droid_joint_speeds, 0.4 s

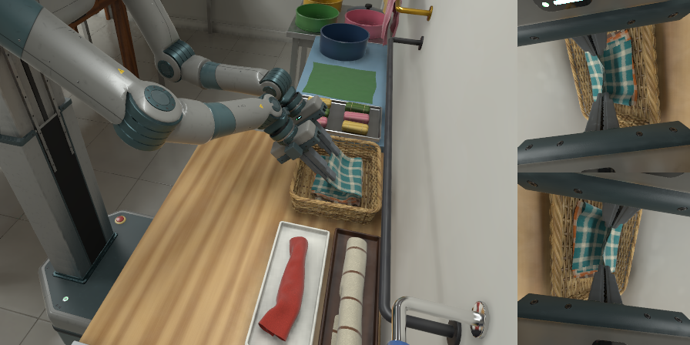R joints 57 7 -94 66 11 -56 -1, 773 27 896, 72 5 -69, 69 0 72, 2. L joints 21 0 -15 79 -4 -54 -74, 773 133 898, 72 -6 -69, -69 0 -72, 2. Torso joints 929. Base. Camera 766 -798 1616, -17 73 -67, 97 25 3

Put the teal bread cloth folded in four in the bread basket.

[-0.01, 0.00, -0.04, 0.00, 0.16, 0.01, -0.04, 1.00, -0.03, 0.00, -0.01, -0.01, 0.02, -0.08, 0.00, 1.00, -0.001, 0.000, 0.000, 0.000]
